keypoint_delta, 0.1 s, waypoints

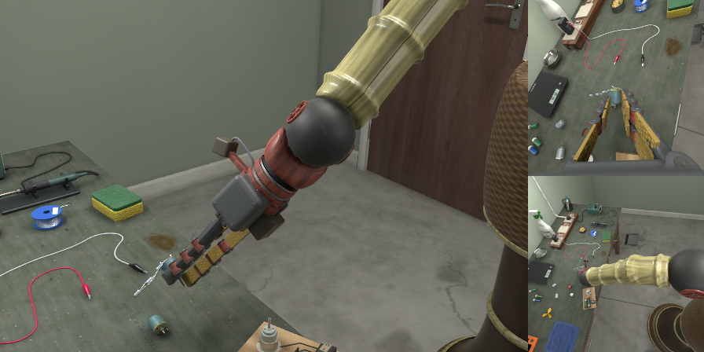R -109 432 609, -65 76 6, 46 33 82, 22. Camera 1306, 0 43 90, 100 -1 0

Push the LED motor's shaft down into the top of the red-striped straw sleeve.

R547518484474468516458460507
